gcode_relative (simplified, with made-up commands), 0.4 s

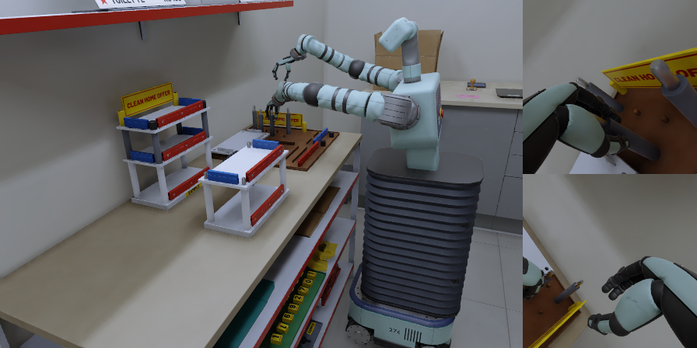R 680 -200 1154, 16 4 -99, 95 25 17, 32, tips 13 17 105, 18 62 106, 4 62 106. L 689 -101 978, 15 -9 -98, -85 50 -18, 17, tips 13 -23 105, 18 -52 106, 3 -53 106. Base. Camera -90 1597 1507, 41 -82 -40, -90 -43 -5

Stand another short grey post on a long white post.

T1 G91 G1 X0.7 Y0.9 Z-0.9 A0.0 B0.0 C0.0 S32.2
T2 G91 G1 X0.4 Y-0.5 Z2.2 A0.0 B0.0 C0.0 S0.5
T2 M100 (thumb) 0.9 -15.0 -3.1
T2 M100 (index) -0.9 8.9 -2.9
T2 M100 (middle) 0.0 0.7 -1.5
